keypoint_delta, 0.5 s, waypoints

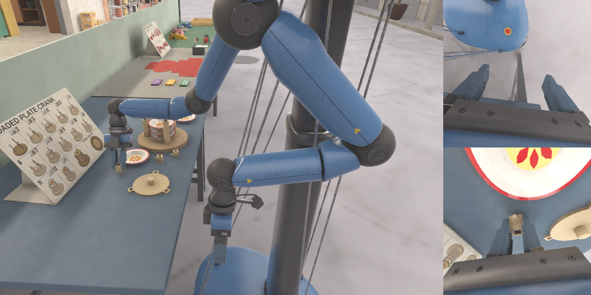R -390 649 971, 0 91 -41, 100 0 1, 22. L 7 618 563, 0 100 0, -6 0 -100, 94. Base. Camera 681, 1 50 87, 100 -1 0

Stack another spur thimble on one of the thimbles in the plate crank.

R520395538480507537463507511 L500500500 B500500500
